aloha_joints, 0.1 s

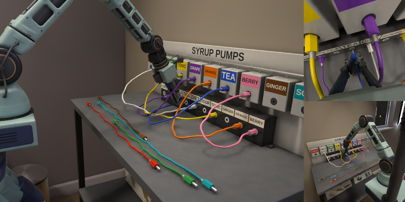R joints -2 37 4 97 -16 17 18, 687 42 917, 50 0 -87, 0 -100 0, 13. Torso joints 335. Base. Camera 47 -869 1221, 47 84 -27, 88 -48 2
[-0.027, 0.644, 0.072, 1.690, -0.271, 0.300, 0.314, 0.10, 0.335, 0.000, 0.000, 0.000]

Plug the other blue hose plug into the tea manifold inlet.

[-0.027, 0.655, 0.074, 1.671, -0.271, 0.307, 0.311, 0.00, 0.335, 0.000, 0.000, 0.000]
